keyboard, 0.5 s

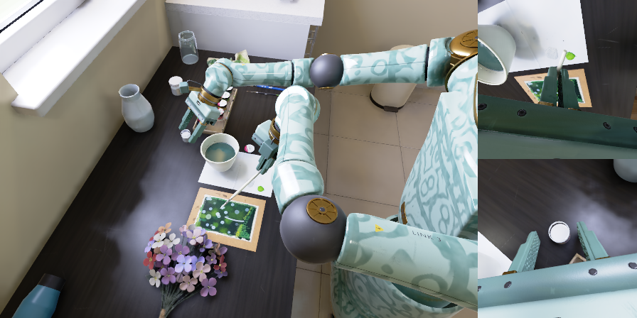R -168 665 594, -54 76 -36, -55 0 84, 56. L 54 616 425, -30 95 -7, 69 17 -70, 4. Camera 696, -1 80 59, 100 1 0

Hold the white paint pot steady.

R> a2 f6 s3 x30 L> a49 r50 w22 i17 q10 l3 x4
